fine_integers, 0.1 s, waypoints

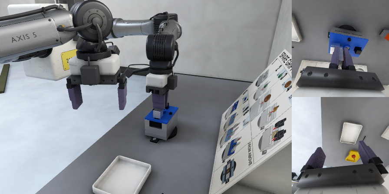R 431 -340 195, 0 0 -100, 94 34 0, 94. L 503 -137 113, 0 -1 -100, 3 100 -1, 11. Base. Camera 701 -684 390, -38 83 -40, 91 40 -2
43100,-34008,19513,17978,25738,4,9355,50309,-13659,11325,528,31378,-134,1125,0,0,0

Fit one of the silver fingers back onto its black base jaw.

43104,-34064,19486,18126,25631,-8,9355,50290,-13670,9234,508,31389,-44,0,-25,6,-3
